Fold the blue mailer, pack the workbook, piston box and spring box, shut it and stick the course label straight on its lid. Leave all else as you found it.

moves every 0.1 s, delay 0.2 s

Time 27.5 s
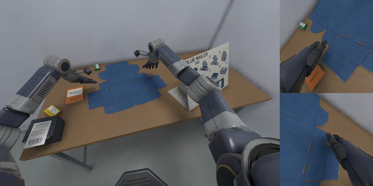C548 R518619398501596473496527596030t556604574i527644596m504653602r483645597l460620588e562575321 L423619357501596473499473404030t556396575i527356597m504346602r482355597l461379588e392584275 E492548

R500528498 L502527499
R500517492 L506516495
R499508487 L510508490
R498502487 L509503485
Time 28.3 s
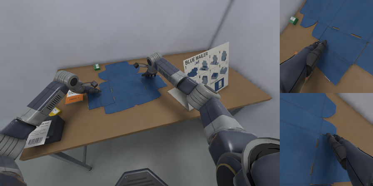C548 R516635393501596473496527596031t556604574i527644596m504656599r483645597l460620588e565583318 L427635349500596473499473404031t556396575i527356597m504344599r482355597l461379588e392593269 E492548

R496499491m501496505 L503499478m501503504e495500490
R495500490m501496505 L500499480m501504505
R494500488498500500500m501496505 L497499482498501500500m500504505
R492499484m501496504 L492499485m500505505
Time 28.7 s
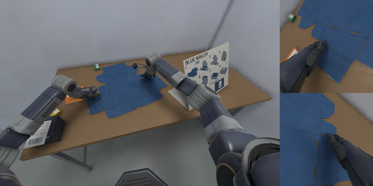C548 R515635390501596472496528596031t556604574i527644596m504655600r483645597l460620588e566585318 L428635341500596472499472404031t556396575i527356597m505344599r482355597l461379588e389595262 E492548

R490499482m502495505 L488500487498500500500
R491500481498499500500 L488500488m499504504
R494500481497499500500m502496505e503502499 L490500490497500500500
R500500481e509502497 L495500492m498504504
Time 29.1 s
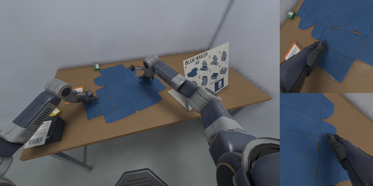C548 R510634382502596471496529596030t556604574i527644596m504654601r483645597l460621588e567587317 L424634334500596471499471404030t556396575i527356597m506346601r482355597l461379588e387596257 E492548

R506500481 L499500493
R510500480497500500500m501495505 L502499493497499500500m497504505
R510499481 L503499494m498505505
R507500488m499495505 L503500497m499505506
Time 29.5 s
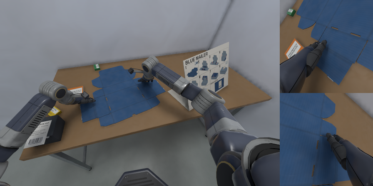C548 R511634375502595470496530595030t556604574i527644596m506654601r483645597l460621588e573589315 L422634332500595469498469405030t556396575i527356597m505346601r482355597l461379588e387596255 E492548

R503501495498500500500
Rm498496505
Rm497496505 Lm501504505
B499500500
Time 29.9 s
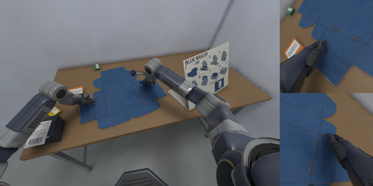C548 R513634372502595469496531595030t556604574i527644596m506654601r483645597l460621588e575590313 L423633331500595469499469405030t556396575i527356597m503347602r482355597l461379588e387596255 E492548

Rm497495505 Lm502504505 B490499500
Lm502504504 B475497500
Rm497494507 Lm502506506 B463496500
Rm498492509 Lm502508508 B458496500
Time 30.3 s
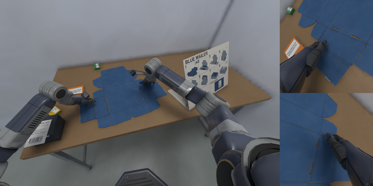C548 R514634371502595469496531595031t556604574i527644596m504656599r483645597l460621588e575590313 L423634330500595469499469405031t556396575i527356597m503344599r482355597l461379588e387595255 E492548

Rm499493508 Lm502506507l500501501 B463496500
L500502501m502504505l499498497 B478497500
Lm501503503
hold
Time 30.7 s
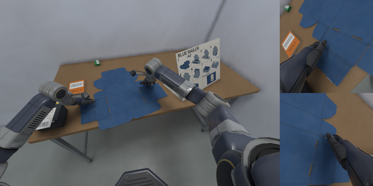C547 R513633373502595469496531595028t556604574i527644596m503651605r483645597l460621588e574590316 L423633332500595469499469405029t556396575i527356597m505349605r482355597l461381589e386596258 E492548

R500503503
Rm502499501 Lm500498498
Rm502502497 Lm499497498
Rm503503497 Lm498497497
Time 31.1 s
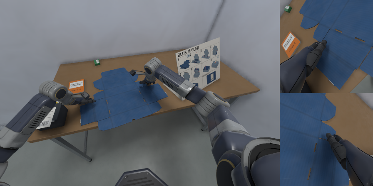C548 R513633372502595470496530595027t556604574i527644596m502648608r483645597l460621588e575590314 L423633331500595469499469405027t556396575i527356597m506351607r482355597l460379588e387596256 E492548

R501503500m503502498 Lm498497497
Rm503504497 Ll500498497
Rm502502498
Rm502502497 Lm498498498
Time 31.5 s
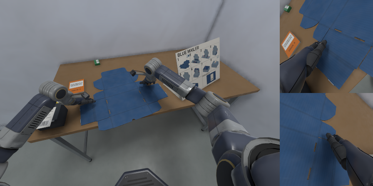C548 R514633372502595469496531595029t556604574i527644596m504651605r483645597l460621588e575590314 L423633331500595469499469405029t556396575i527356597m505348603r482355597l460379588e387596256 E492548

R502499495500500500500m501500500 L501499497499500500500
R506498484498500500500m501501499 L503499493498500500500
R510497476496500500500 L505498489497500500500
R511497473496500500500 L507497486496500500500
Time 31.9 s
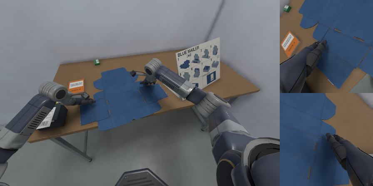C548 R515633368502595469497531595030t556604574i527644596m506654601r483645597l460621588e577591312 L424633329500595468499468405031t556396575i527356597m503345600r482355597l461380588e387596254 E492548

R511497472496500500500m499499501 L507497486496500500500
R510497473496500500500 L506497487496500501500m501502502
R510498474496500500500m499498502e513504491 L506498487496500501500
R510498474496499500500m499498502e513503491 L506498487497500500500m502502503
